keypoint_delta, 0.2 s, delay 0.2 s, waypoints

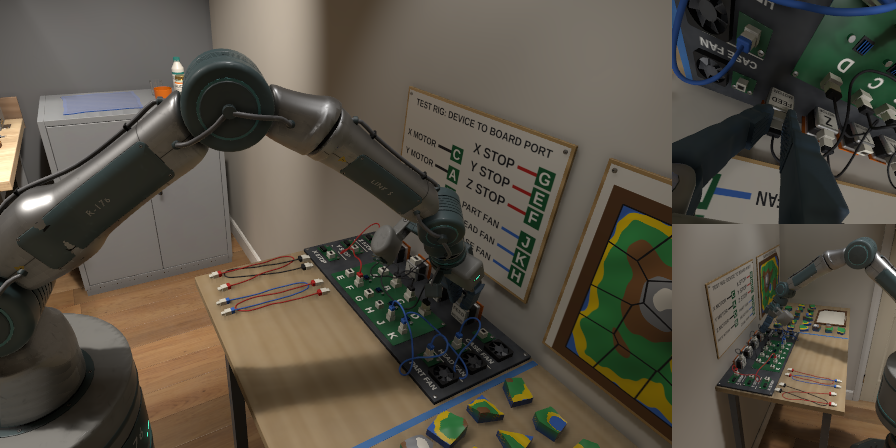R 272 554 712, 36 88 32, -62 -3 78, 15. Base. Camera 628, 2 49 87, 100 -5 0

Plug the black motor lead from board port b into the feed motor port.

R501515502489501508508502485 B500500500
